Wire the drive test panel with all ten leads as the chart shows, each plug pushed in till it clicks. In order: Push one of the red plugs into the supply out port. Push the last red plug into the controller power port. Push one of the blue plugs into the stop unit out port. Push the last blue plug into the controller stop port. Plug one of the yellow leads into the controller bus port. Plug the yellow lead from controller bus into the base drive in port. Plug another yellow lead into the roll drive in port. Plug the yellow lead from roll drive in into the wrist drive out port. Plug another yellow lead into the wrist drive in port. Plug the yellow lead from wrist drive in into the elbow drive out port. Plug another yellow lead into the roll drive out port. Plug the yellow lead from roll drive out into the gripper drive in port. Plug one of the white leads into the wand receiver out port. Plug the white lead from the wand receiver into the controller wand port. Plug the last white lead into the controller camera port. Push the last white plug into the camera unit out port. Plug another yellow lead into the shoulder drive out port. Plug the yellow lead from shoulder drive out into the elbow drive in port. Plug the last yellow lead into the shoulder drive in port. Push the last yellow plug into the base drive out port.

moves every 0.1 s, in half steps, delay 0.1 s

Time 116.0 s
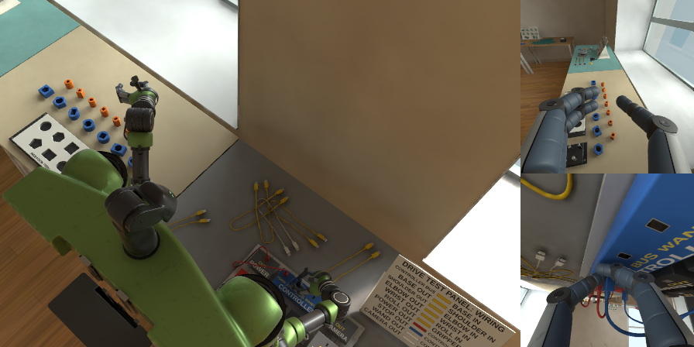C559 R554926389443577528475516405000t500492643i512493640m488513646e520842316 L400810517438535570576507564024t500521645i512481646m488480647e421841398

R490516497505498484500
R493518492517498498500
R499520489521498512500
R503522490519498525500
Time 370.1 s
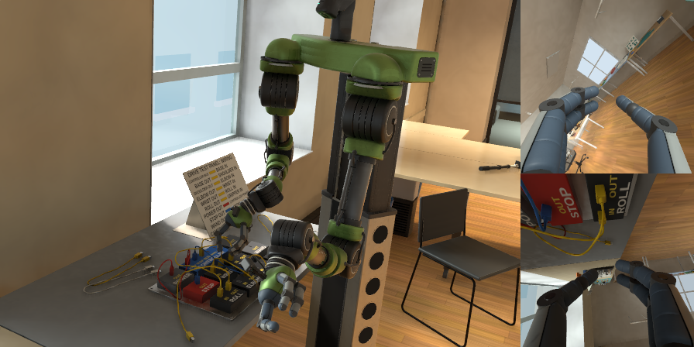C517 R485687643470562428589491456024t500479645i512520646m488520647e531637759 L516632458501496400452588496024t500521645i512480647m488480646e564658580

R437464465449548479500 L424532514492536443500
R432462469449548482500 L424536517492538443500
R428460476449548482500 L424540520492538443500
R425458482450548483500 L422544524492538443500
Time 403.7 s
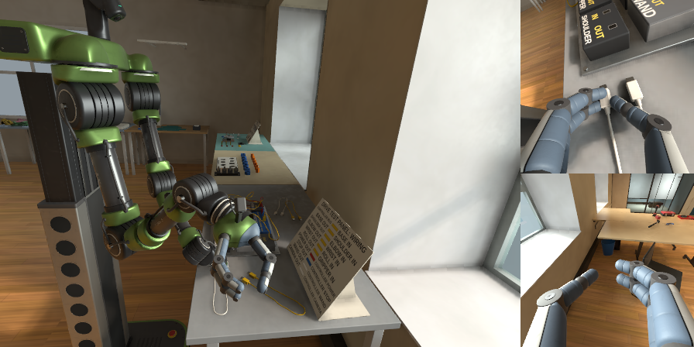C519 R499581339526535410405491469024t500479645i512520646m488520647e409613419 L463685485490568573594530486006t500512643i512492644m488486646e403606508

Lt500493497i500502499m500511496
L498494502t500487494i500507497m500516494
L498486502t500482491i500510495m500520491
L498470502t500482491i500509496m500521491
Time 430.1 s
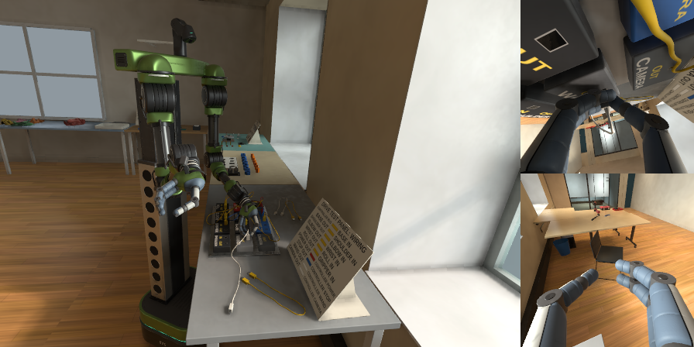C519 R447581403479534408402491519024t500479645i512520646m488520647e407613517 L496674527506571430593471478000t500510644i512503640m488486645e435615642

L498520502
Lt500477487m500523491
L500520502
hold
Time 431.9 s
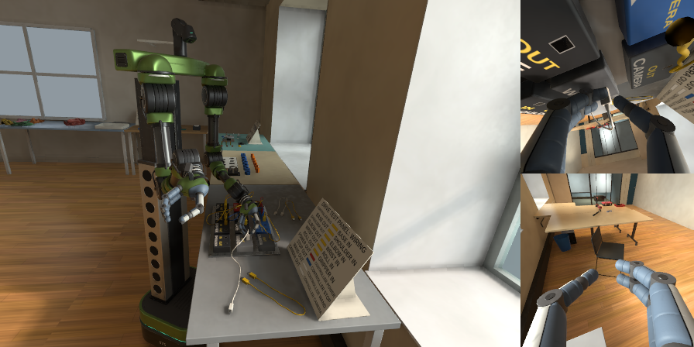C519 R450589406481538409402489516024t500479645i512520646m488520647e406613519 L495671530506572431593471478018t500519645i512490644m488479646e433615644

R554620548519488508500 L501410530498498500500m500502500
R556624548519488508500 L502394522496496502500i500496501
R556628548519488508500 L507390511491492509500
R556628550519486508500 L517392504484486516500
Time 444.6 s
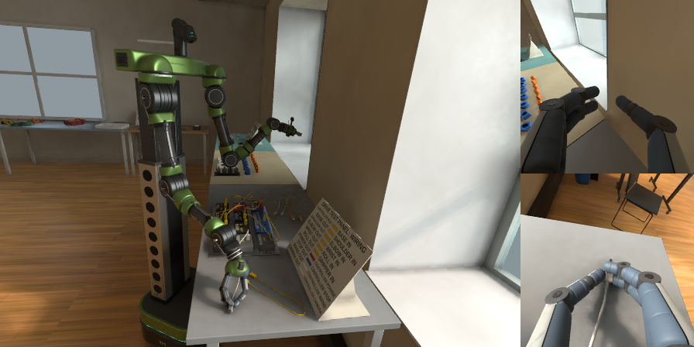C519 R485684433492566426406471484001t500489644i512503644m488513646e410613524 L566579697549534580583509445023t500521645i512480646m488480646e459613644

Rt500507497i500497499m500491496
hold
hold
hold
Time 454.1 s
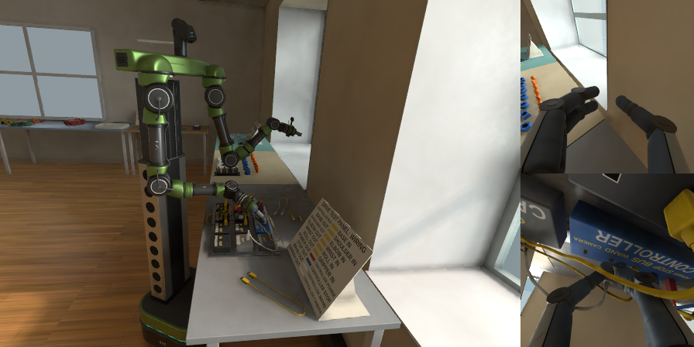C519 R513671559562576519449521583000t500490644i512499644m488512646e390615534 L566579697549534580583509445023t500521645i512480646m488480646e459613644

R506504503
R506504503t500508497m500485493
R502504502
R500504500t500509497i500496498m500484493
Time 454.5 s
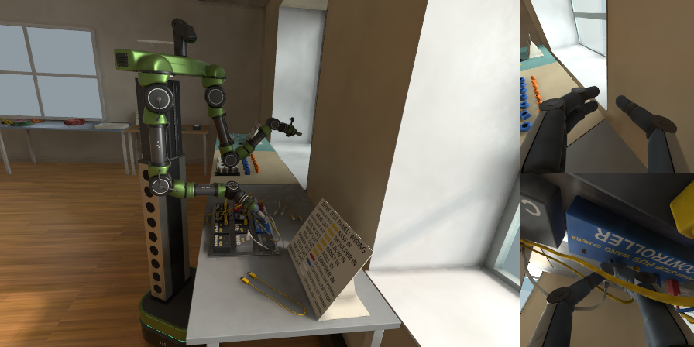C519 R514672560562576519449521583000t500490644i512498644m488512646e391615534 L566580697549534580583509445023t500521645i512480646m488480646e459613644

R498506500t500512495i500494497m500482492
Rt500515493i500492496m500481491
R498506500t500518491i500491494m500479489
Rt500520489i500489493m500477488
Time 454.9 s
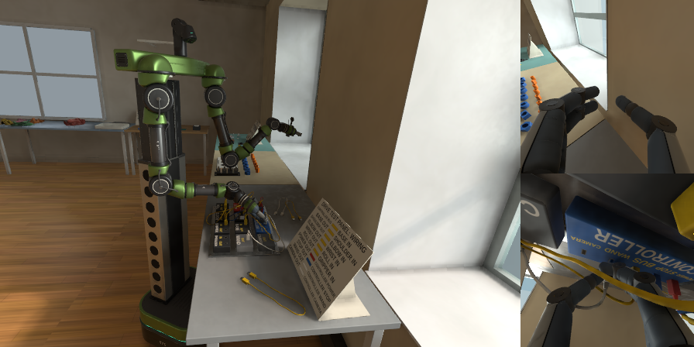C519 R514672560562576519449521583000t500490644i512497643m488512646e391615534 L566579697549534580583509445023t500521645i512480646m488480646e459613644

Rt500522488i500488492m500475486
Rt500521489m500475487
Ri500489494
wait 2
R498512498500498500500
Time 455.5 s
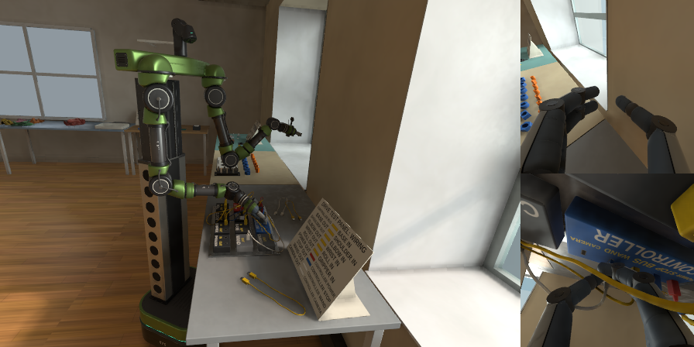C519 R514672560563576519449521583000t500491644i512496642m488512646e391615534 L566579697549534580583509445023t500521645i512480646m488480646e459613644

R500520498500496500500
R500524498500494502500
R500524498498492502500
R500522498
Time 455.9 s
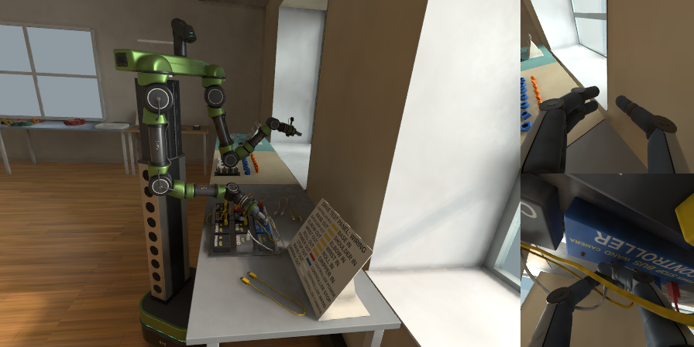C519 R515673560562575521447521582000t500491644i512495642m488512646e391615535 L566579697549534580583509445023t500521645i512480646m488480646e459613644

R500520500t500523486m500479490
R500518500
R500520500
R500520500500500502500
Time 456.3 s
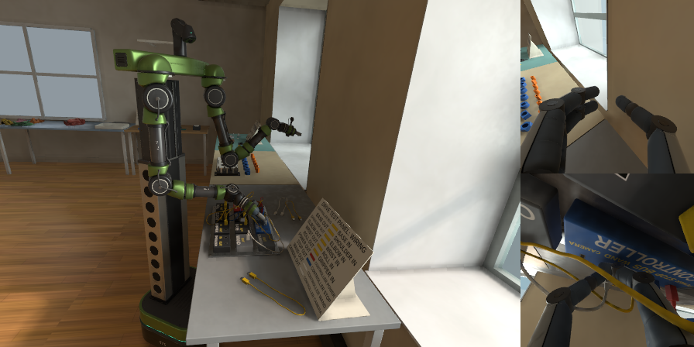C519 R514674560562575522445522581000t500492643i512495642m488512646e391615535 L566579697549534580583509445023t500521645i512480646m488480646e459613644

hold
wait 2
R500502500t500519490i500492495m500480492
Rt500509496i500503499m500489496
Rt500496502i500515503m500499500
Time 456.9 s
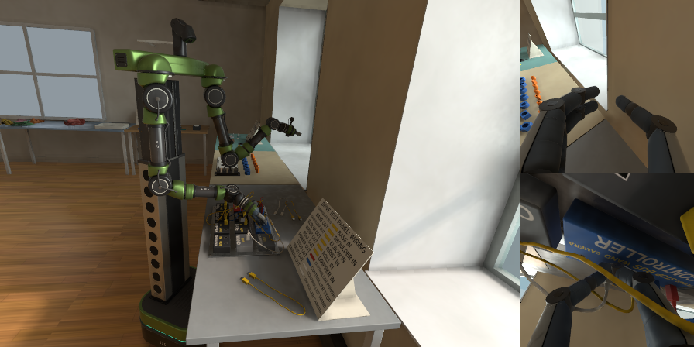C519 R514674560562575522445521581000t500492642i512496642m488512646e391615535 L566579697549534580583509445023t500521645i512480646m488480646e459613644

Rt500492503i500519504m500503501
R496498500t500485503i500519504m500508500
R492488499t500486502i500522505m500508500
R480476500t500493501i500523505m500507500
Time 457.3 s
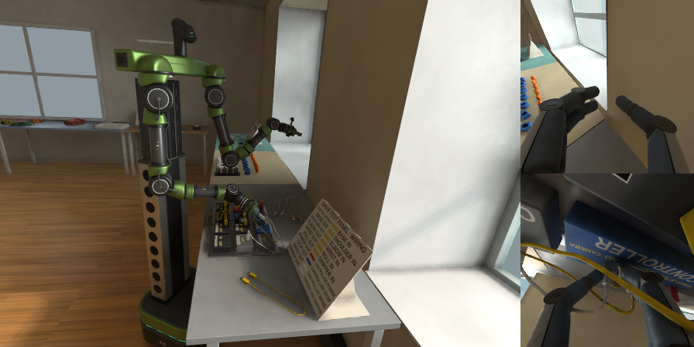C519 R514675559561576521445521581009t500484645i512505642m488516647e391615535 L566579697549534580583510445023t500521645i512480646m488480646e459613644

R470468497t500499500i500519503m500502500 L496498500
R461450496t500502500i500513502m500499500
R461430494i500499500
R467412494i500493500
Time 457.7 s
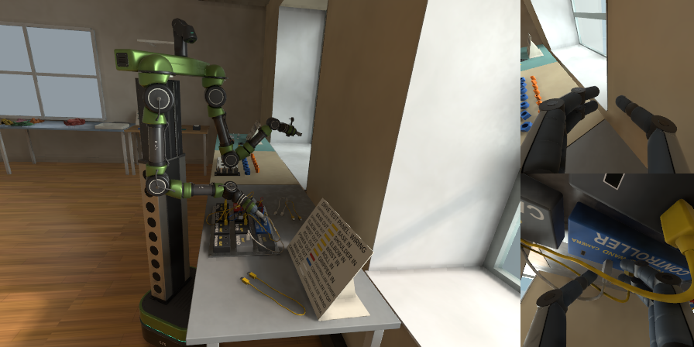C519 R511670560561576521445521581030t500478646i512528647m488522646e387615533 L566579697549534580583509445023t500521645i512480646m488480646e459613644

R477400494498498504500i500492499m500499500
R491400491495496511500i500494499
R502410486492492521500
R512432479488488534500
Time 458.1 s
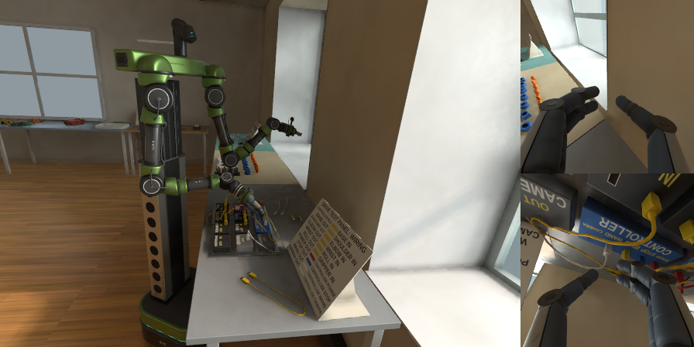C519 R507656558560577521444521580025t500479646i512521647m488520646e383614531 L566579697549534580583509445023t500521645i512480646m488480646e459613644

R517454472485484544500
R521474468480480553500
R522484463476476559500
R522490463473476561500
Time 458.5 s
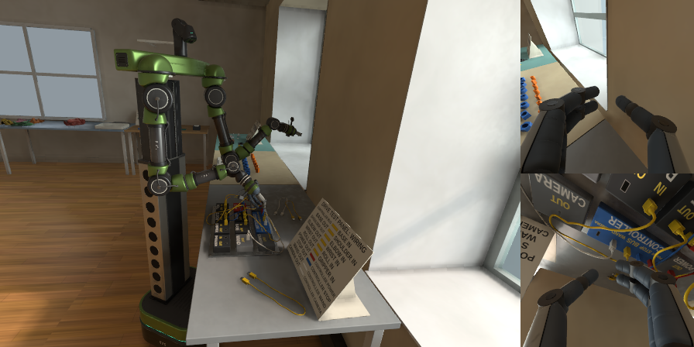C519 R509648555541589519435514575024t500479646i512520646m488520646e393615535 L566579697549534580583509445023t500521645i512480646m488480646e459613644

R524492461471476562500
R524494463468476560500
R524494463468476558500
R524494465466478558500
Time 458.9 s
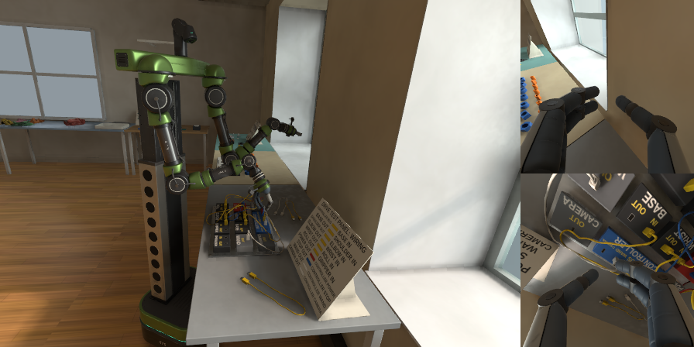C519 R513647549508599507423502564024t500479646i512520646m488520646e412614539 L566579697549534580583509445023t500521645i512480646m488480646e459613644

R524496463464478556500
R524496465462478556500
R524498465462478554500
R525498467460478553500
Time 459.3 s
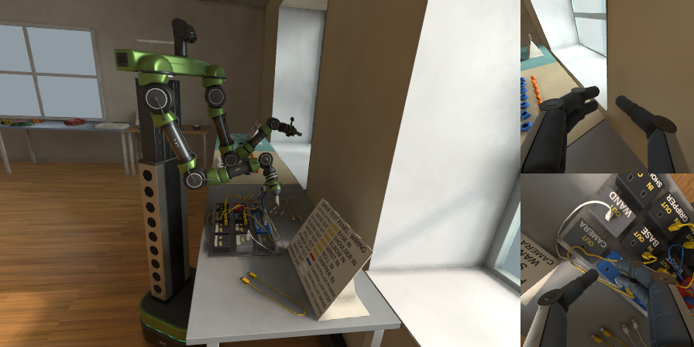C519 R516647542477597487418488556024t500479646i512520646m488520646e431608543 L566579697549534580583509445023t500521645i512480646m488480646e459613644

R523500467459480551500
R521500472461480545500
R517500474464482538500
R512500479471486529500
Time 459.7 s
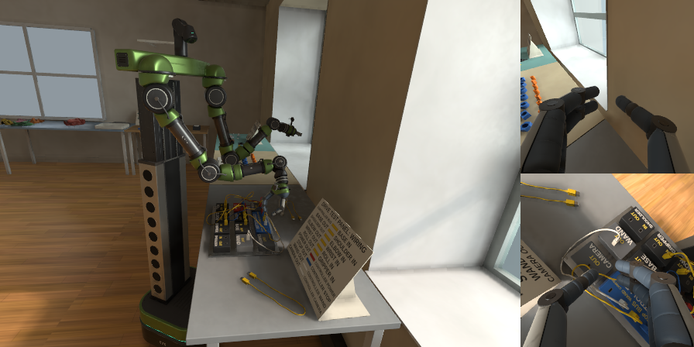C519 R520647537454581464417475550024t500479646i512520646m488520646e446600547 L566579697549534580583509445023t500521645i512480646m488480646e459613644

R506500483478490521500
R503500490487494511500
hold
hold
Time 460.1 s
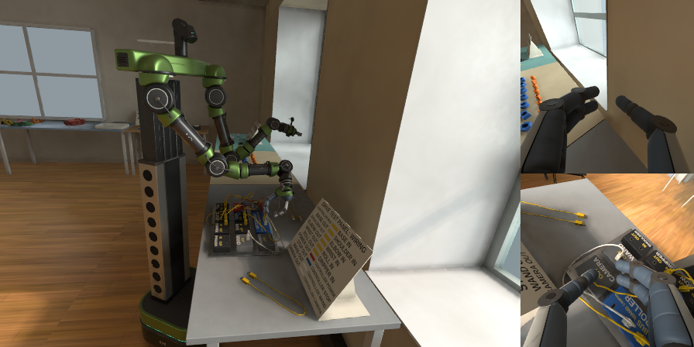C519 R521647534446568450418470549024t500479646i512520646m488520646e453595550 L566579697549534580583509445023t500521645i512480646m488480646e459613644

hold
hold
B500500501
B500501507
B499504520
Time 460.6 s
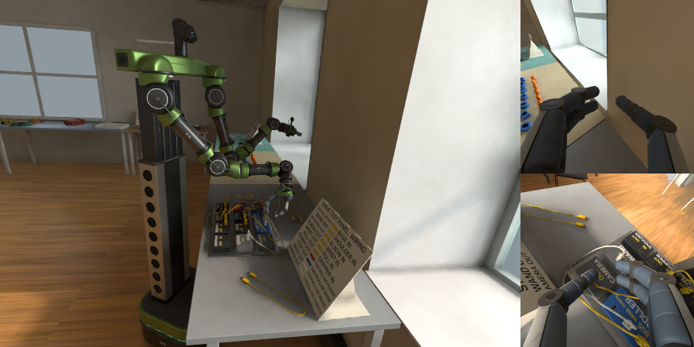C519 R522647534446567449418470548024t500479646i512520646m488520646e453594550 L566579697549534580583509445023t500521645i512480646m488480646e459613644

B499507536
B498509550
B497511560
B497513569
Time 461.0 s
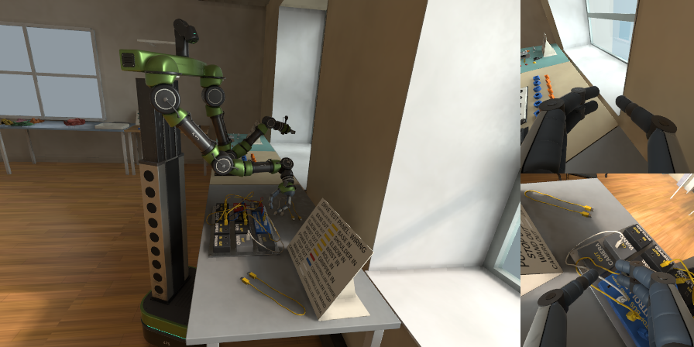C519 R528647551452568444413470539024t500479646i512520646m488520646e457594558 L554579718540534585589510455023t500521645i512480646m488480646e455613652

B497514574
B497514577
B496513575
B497512570
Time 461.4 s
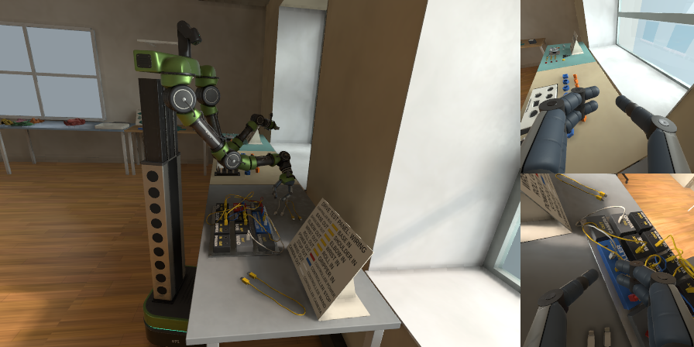C519 R535647586465567435406470519024t500479646i512520646m488520646e464594577 L525580755521534592596509475023t500521645i512480646m488480646e442613668

B497511562
B498510551
B498507538
B499504524
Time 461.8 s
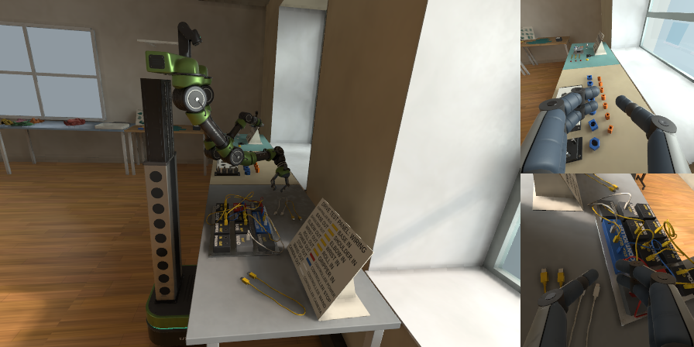C519 R535646613477567430405470503024t500479646i512520646m488520646e467594594 L497580778505534594599509491023t500521645i512480646m488480646e429613680

hold
hold
hold
R498498498
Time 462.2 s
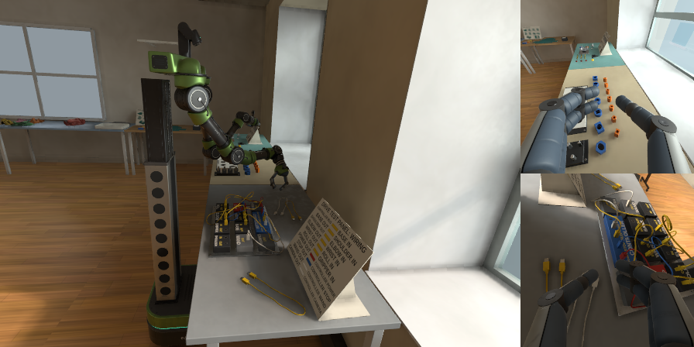C519 R535647617479567429405470501024t500479646i512520646m488520646e467594597 L492579781503534594599509494023t500521645i512480646m488480646e425613682

hold
hold
hold
hold
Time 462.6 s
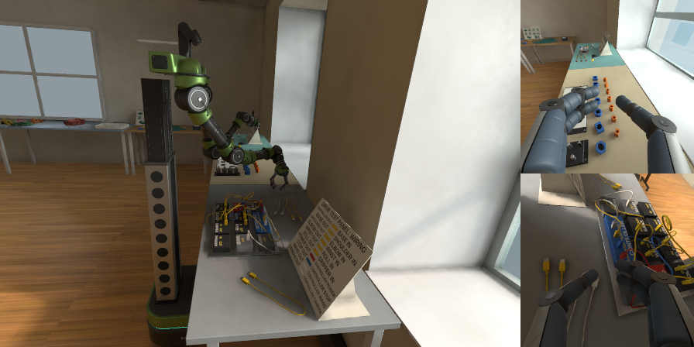C519 R535646618479567429404470501024t500479646i512520646m488520646e467594598 L492580782503534594599509494023t500521645i512480646m488480646e425613682

hold
R498500496 L498500496
R498510498e502510502 L498510498e502512502
R498526498e502526502 L498526498e502528502
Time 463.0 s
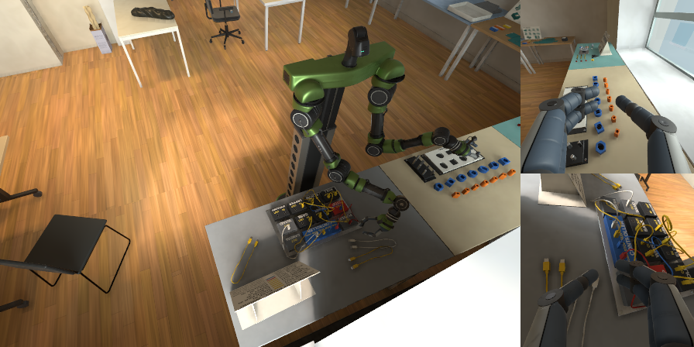C554 R639842406426567503476470592024t500479646i512520646m488520646e602790466 L786775490592534522520509402023t500521645i512480646m488480646e673809529

R498548502e504542499 L498546502e500546500
R498562502e505550497 L498562502e496556501
R498568500e505554497 L496566501e493558503
R498564500e502554498 L496562501e498558502
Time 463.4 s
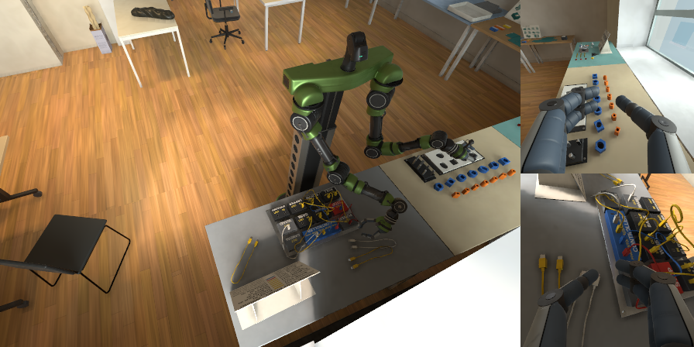C554 R639850407426567503476470592024t500479646i512520646m488520646e602795466 L787783490592534522520510402023t500521645i512480646m488480646e673814529

R498558502e502556498 L496556501e500558500
R498554502e502556498 L498554502e502558498
R498546502e500558500 L498546502e507556495
R498530502e500544500 L498530502e509542493
